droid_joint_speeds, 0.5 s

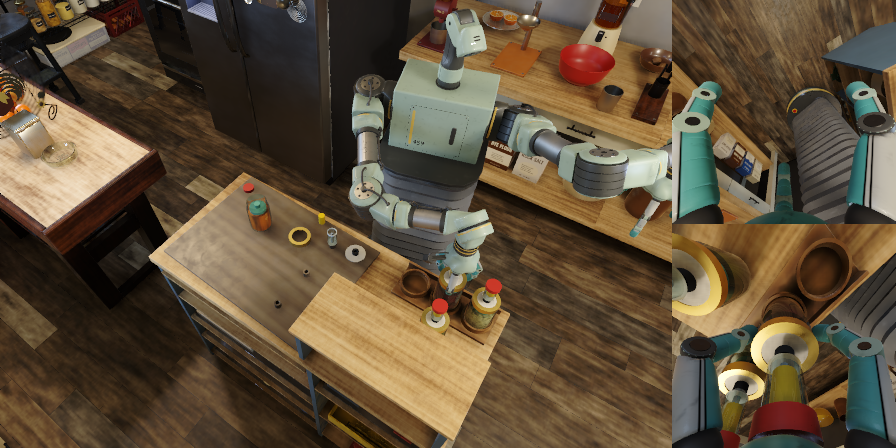R joints 79 -12 -75 76 122 -131 -43, 445 157 147, 0 0 -100, -100 8 0, 67, tips 0 -41 146, 37 22 146, -35 21 146. L joints 116 20 77 114 -82 -101 60, 164 587 281, 0 0 -100, 96 -27 0, 142, tips 0 82 147, 71 -41 147, -71 -41 147. Torso joints 383. Base. Camera 1157 81 1221, -58 -22 -79, -33 94 -1

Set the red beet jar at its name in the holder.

[-0.06, 0.00, 0.00, -0.01, -0.07, 0.02, -0.03, 0.63, 0.000, 0.000, 0.000, 0.000, 0.000, 0.000, 0.000, 0.000, 0.000, 0.00, 0.00, 0.00, 0.00, 0.00, 0.00, 0.00, 0.00, 0.000, 0.000, 0.000, 0.000, 0.000, 0.000, 0.000, 0.000, 0.000, 0.000, 0.000, 0.000, 0.000]
